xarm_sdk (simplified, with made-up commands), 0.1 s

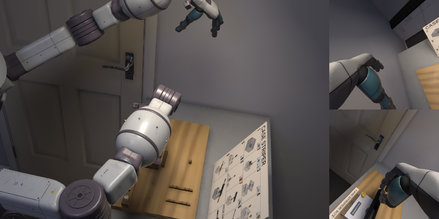R 785 22 167, 2 4 -100, 24 97 5, 17, tips 22 39 153, 33 77 155, 9 77 154. L 940 194 477, -16 34 -93, -99 -4 15, 119, tips 21 14 152, 30 -130 154, 6 -130 154. Base. Camera 548 -1090 1157, 17 76 -63, 98 -17 6
right.set_servo_cartesian([784.8, 21.6, 167.3, 177.4, 0.6, 165.8])
right.set_gripper_position(123)
right.move_thumb(21.6, 39.0, 153.3)
right.move_index(33.5, 76.6, 154.6)
right.move_middle(9.3, 76.7, 154.2)
left.set_servo_cartesian([939.9, 194.1, 476.8, 170.5, 19.8, -91.0])
left.set_gripper_position(850)
left.move_thumb(21.4, 13.5, 151.9)
left.move_index(29.9, -129.6, 153.6)
left.move_middle(5.8, -130.1, 154.5)
base.move(0.0, 0.0, 0.0)

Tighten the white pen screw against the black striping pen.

right.set_servo_cartesian([785.6, 22.0, 166.5, 177.5, 0.1, 188.4])
right.move_thumb(21.6, 39.2, 153.3)
right.move_index(33.7, 76.4, 154.7)
right.move_middle(9.3, 76.0, 154.1)
left.set_servo_cartesian([939.5, 194.8, 477.1, 170.5, 19.8, -91.0])
